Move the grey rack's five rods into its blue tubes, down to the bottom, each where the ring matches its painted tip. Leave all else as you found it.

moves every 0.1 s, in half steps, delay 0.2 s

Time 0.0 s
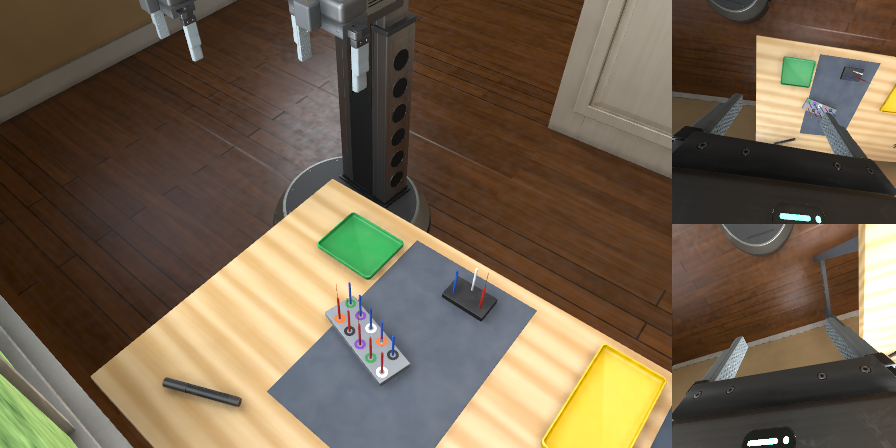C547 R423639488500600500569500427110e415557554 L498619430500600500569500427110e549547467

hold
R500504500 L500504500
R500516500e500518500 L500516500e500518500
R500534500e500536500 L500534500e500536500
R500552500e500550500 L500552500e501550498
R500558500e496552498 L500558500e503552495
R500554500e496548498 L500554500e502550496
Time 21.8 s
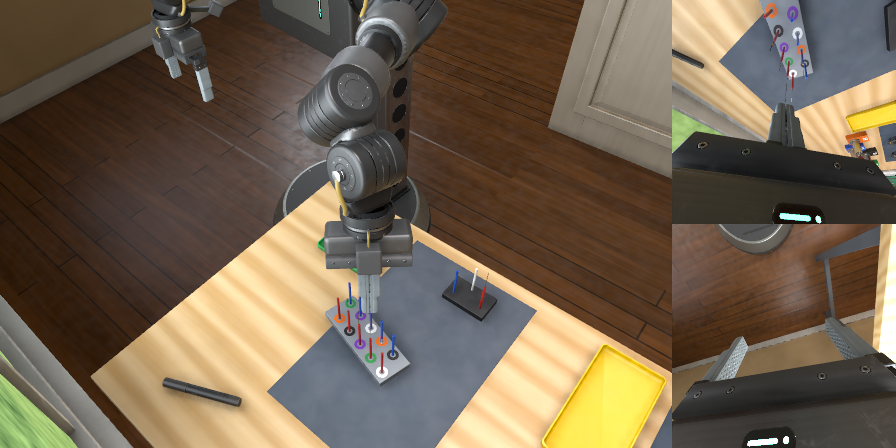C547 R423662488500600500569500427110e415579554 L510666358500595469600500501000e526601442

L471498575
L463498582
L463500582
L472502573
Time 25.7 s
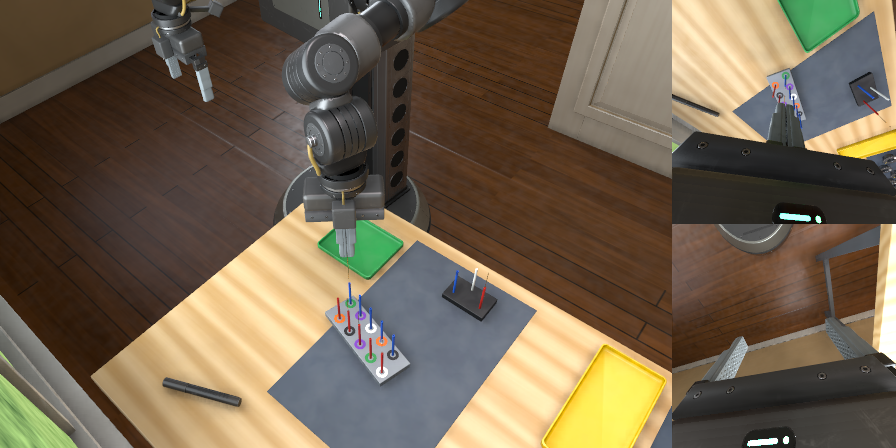C547 R423662488500600500569500427110e415579554 L501669384500599489600500501000e534595445

hold
L501504498
hold
L500504500
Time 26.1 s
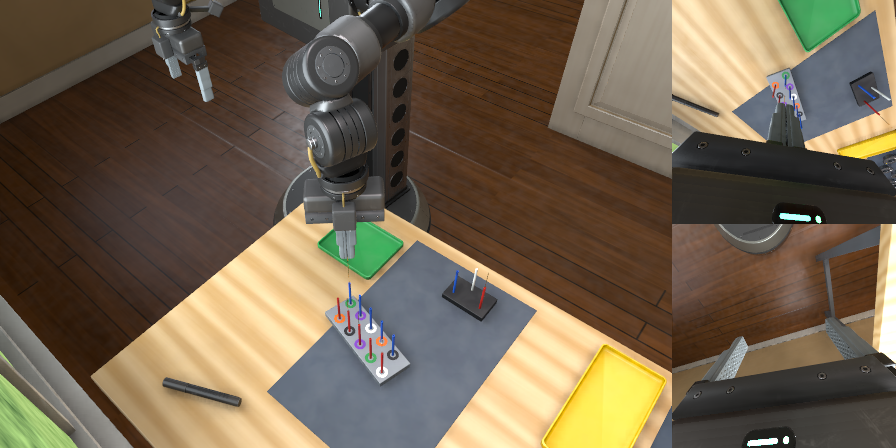C547 R423662488500600500569500427110e415579554 L501670383500599489600500501000e533595445

hold
L500506500
L499508502
L499510502
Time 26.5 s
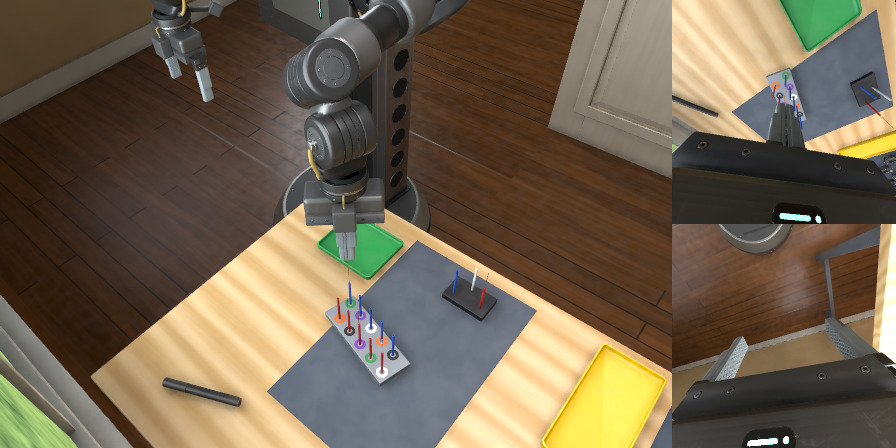C547 R423662488500600500569500427110e415579554 L501671383500599489600500501000e533596445

L499510502
L500508500
hold
hold
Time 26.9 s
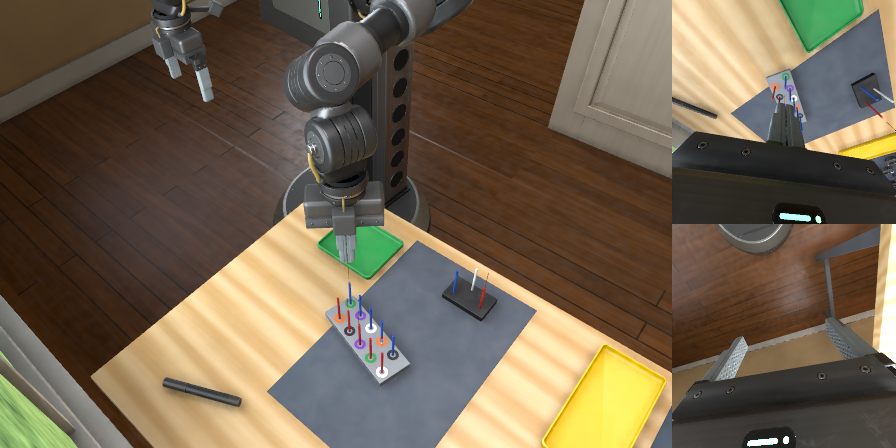C547 R423662488500600500569500427110e415579554 L501673383500599489600500501000e534597444

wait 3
L501500503
L501502503
L500506500
L500508500
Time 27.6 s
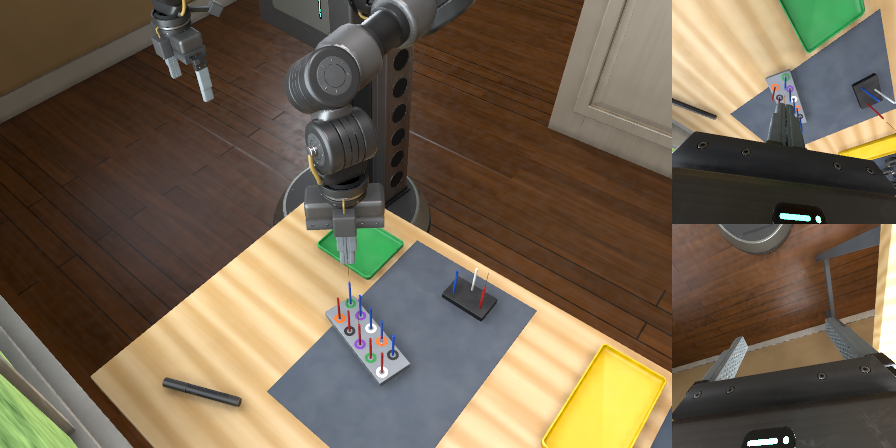C547 R423662488500600500569500427110e415579554 L502673384500599489600500501000e535597444

L500512500
L499512502
L499512502
L500512500
